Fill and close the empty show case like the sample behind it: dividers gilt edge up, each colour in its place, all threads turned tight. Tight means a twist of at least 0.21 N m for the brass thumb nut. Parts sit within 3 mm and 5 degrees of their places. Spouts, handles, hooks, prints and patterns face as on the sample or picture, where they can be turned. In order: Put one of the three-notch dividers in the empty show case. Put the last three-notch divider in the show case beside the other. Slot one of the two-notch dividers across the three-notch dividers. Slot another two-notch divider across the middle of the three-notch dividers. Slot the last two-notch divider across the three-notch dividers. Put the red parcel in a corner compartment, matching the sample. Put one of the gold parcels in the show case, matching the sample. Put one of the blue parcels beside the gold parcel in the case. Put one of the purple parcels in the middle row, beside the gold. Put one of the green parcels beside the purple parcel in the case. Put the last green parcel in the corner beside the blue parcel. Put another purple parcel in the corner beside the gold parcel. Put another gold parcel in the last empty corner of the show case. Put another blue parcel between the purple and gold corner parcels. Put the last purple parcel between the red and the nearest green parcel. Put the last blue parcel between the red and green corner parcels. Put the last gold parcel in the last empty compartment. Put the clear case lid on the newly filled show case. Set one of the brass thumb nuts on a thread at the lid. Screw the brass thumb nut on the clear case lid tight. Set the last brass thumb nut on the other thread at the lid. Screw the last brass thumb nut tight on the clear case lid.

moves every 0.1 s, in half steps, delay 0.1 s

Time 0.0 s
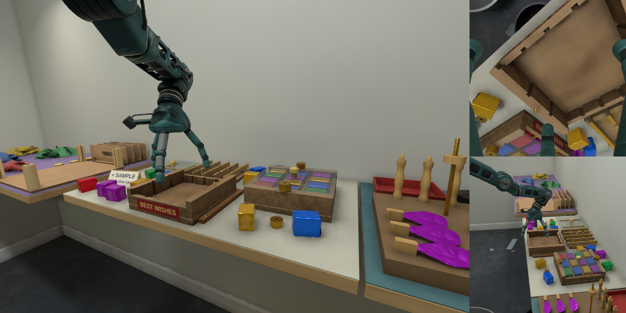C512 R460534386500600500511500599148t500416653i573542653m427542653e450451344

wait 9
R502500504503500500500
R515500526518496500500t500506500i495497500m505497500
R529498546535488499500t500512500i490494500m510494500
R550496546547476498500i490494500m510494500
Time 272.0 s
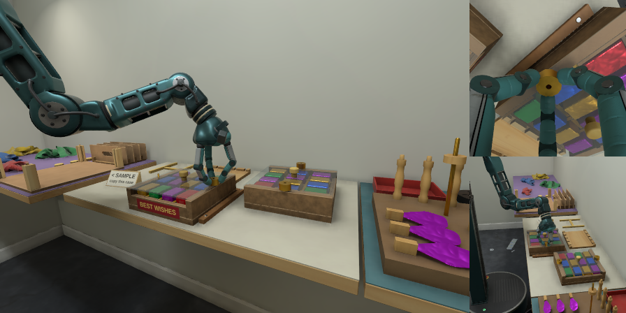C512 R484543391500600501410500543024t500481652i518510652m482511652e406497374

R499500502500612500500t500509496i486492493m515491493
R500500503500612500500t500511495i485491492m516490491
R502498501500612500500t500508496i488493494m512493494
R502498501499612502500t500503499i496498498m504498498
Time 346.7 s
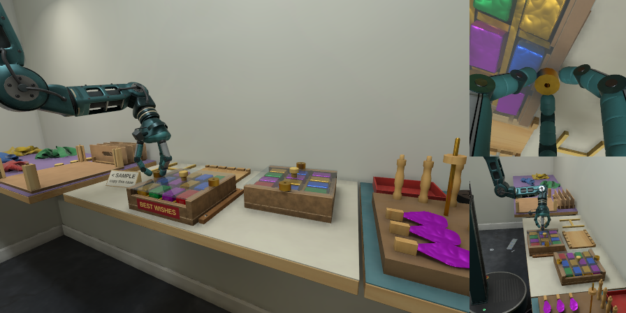C512 R437543416499600500406500535031t500476652i521512652m479512652e380485371

R498500499501418498500i496498500m504498500
R501500498501446498500t500505500i495497500m505497500
Rt500503499i497498499m503498499
R500500500t500506497i492496496m508495496
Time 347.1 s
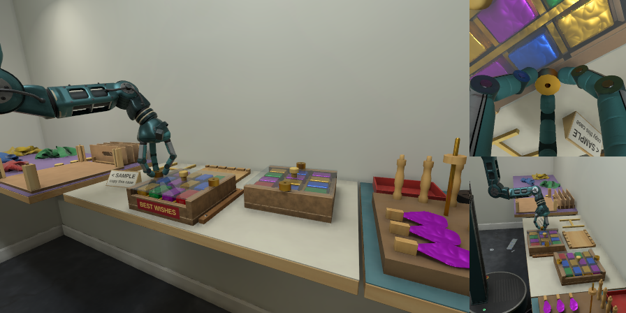C512 R437543416500600500400500496027t500479653i519511653m481511654e377485365

Rt500509496i489494494m512493494
hold
hold
R500498500500510500500t500509496i488493494m513493494
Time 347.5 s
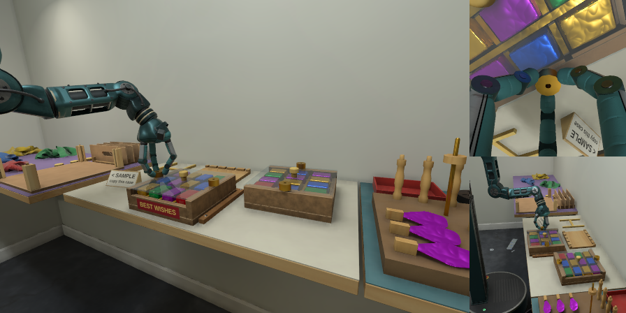C512 R437543416500600500400500496025t500480653i518511653m482511653e376485365

R500500500500522500500t500513494i484491492m517490491
R500500500500528500500i483490491m518490490
R500500500500528500500t500515492i481489489m520488488
R499500502500526500500t500517492i478488488m522487487
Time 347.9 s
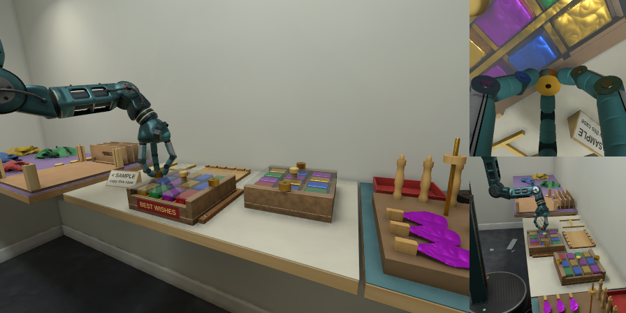C512 R437543416500600500401500512024t500480652i518510652m482510652e378485367

R500500500500526500500t500518491i476487486m524486486
R500500500500528500500m523487486
R500500500500528500500t500518491
R500500500500528500500
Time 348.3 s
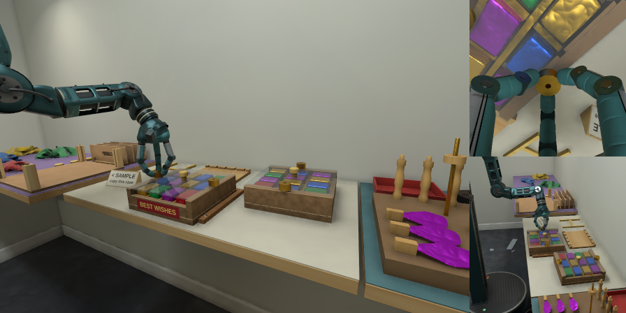C512 R437544416500600500406500533023t500481652i517510652m483510652e380485370

R500500500500528500500
R500500500500528500500
R500500500500528500500
R500500500499528502500
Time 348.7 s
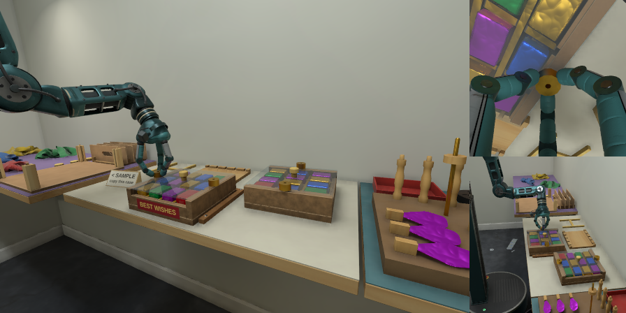C512 R437544416500600500413500549023t500481652i517510652m483510652e382484372

R500500500499528502500
R500500500500530500500
R500500500500530500500
R500500500500528500500
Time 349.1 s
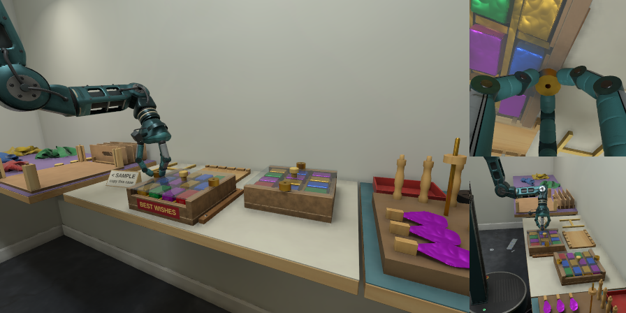C512 R437544416500600500426500567023t500480652i517510652m483510652e384484375

R500500500500530500500
R500500500500530500500
R500502500500530500500
R500502500500530500500
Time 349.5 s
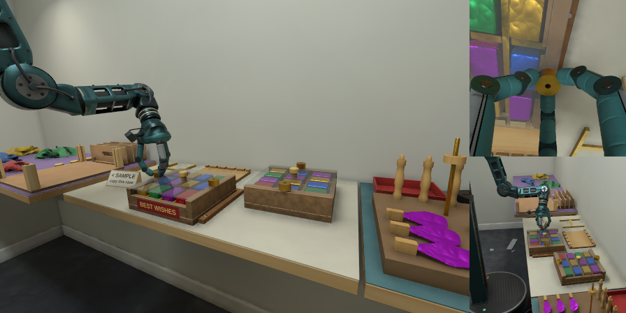C512 R437544416500600500438500579023t500480652i518510652m483510652e386483378

R500502500500530500500
R499502502500530500500
R499502502500530500500
R500502503502528501500
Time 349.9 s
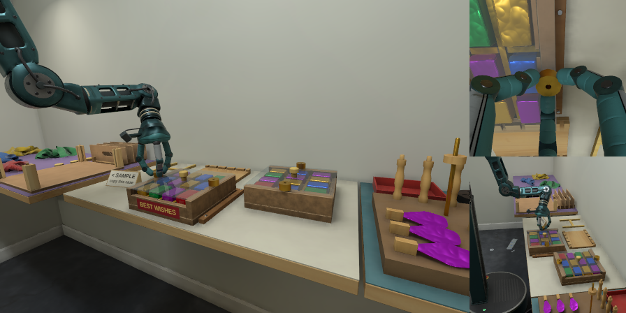C512 R437544416501600500458500591023t500481652i517510652m482510652e388482380

R500502500500526503500
R500502500499516502500
hold
R500500500500502500500
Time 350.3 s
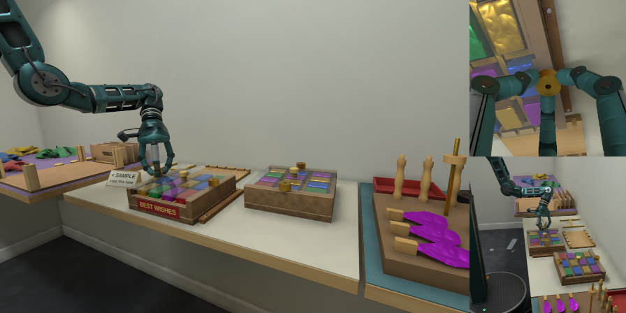C512 R437544416500600500469500595023t500481652i517510652m483510652e390481382

hold
Rt500514493i482490490m518490490
R499502502500502500500t500505498i494496497m506496497
Rt500499500i501500500m499500500
R499500502t500499500
R500498500500502500500t500498500i501501500m499501500
R500492500501502498500t500498500i502501500m498501500
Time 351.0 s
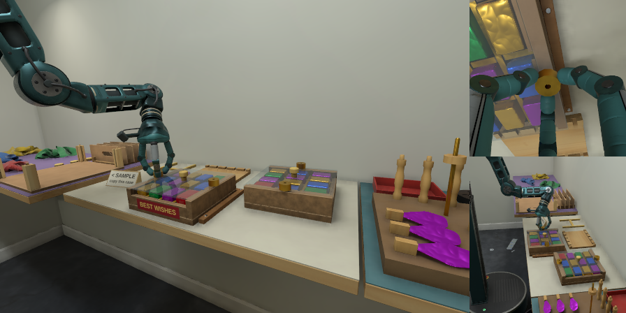C512 R437544416500600500470500595027t500478652i519511653m481511652e390481382

R500486500504500495500
R500482500508500494500t500493500i506504500m494504500
R498478499509500492500t500488500i511506500m489506500
R495472496512500486500t500483500i515509500m485509500
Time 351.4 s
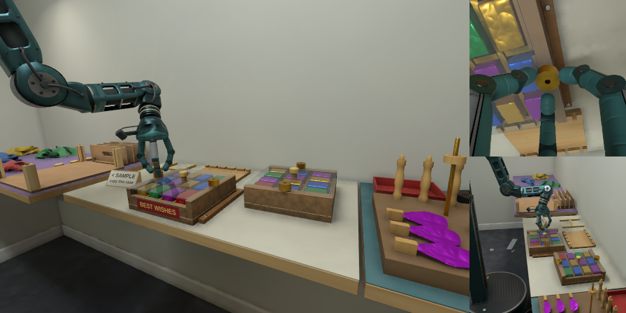C512 R437541416503600504470497595035t500474652i522513653m478513652e388482379

R492466493516500482500t500482500i516509500m483510500
R489458488521500479500t500484500i515508500m485508500
R485452484524500478500
R479452479523500477500
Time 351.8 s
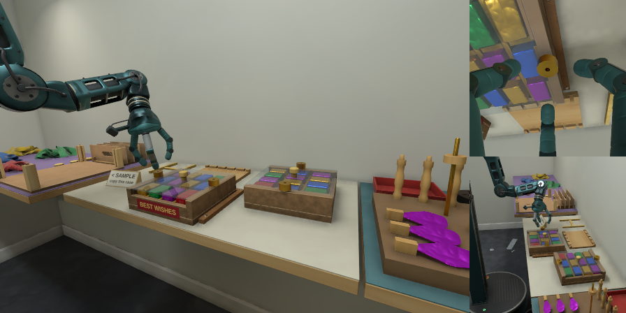C512 R436532414517597517469489594076t500453653i540523653m460523653e379485368

R476452476523500477500
R476460476520500480500
R477468477516500485500
R485478484512500489500
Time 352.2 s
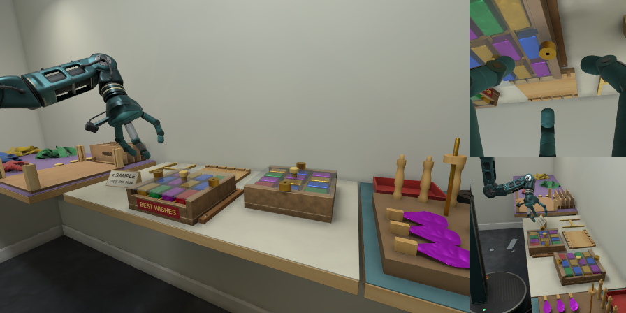C512 R431522410532589532466479592083t500450653i543525653m457525652e368485355

R491486489507500492500
R495494496503500497500
hold
hold
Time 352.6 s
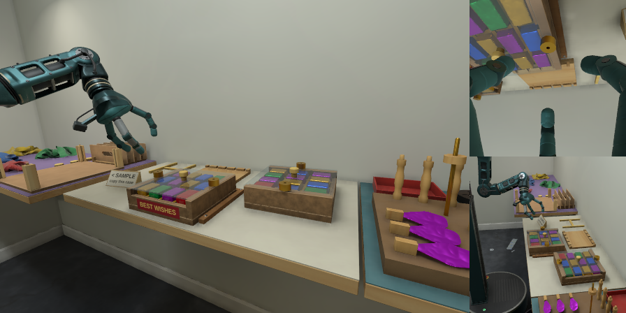C512 R429520408536586536465477591083t500450653i543525653m457525652e366484352

hold
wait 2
R500502500
hold
hold
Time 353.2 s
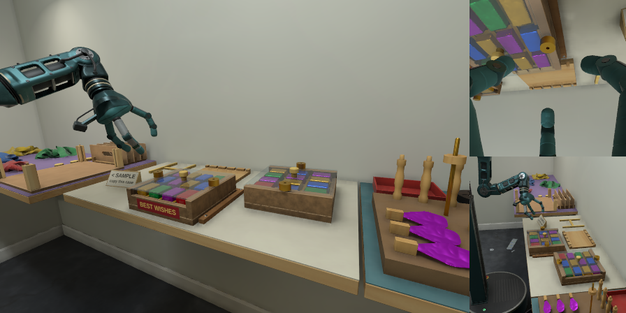C512 R429520408536586536465477591083t500450653i543525653m457525652e366484352

hold
hold
hold
hold
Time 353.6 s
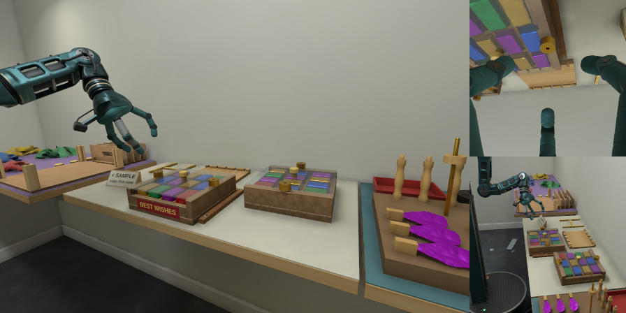C512 R429520408536586536465477591083t500450653i543525653m457525652e366484352

hold
hold
hold
hold
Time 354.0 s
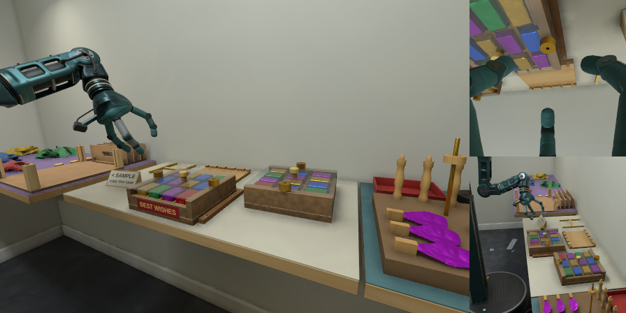C512 R429520408536586536465477591083t500450653i543525653m457525652e366484352

done
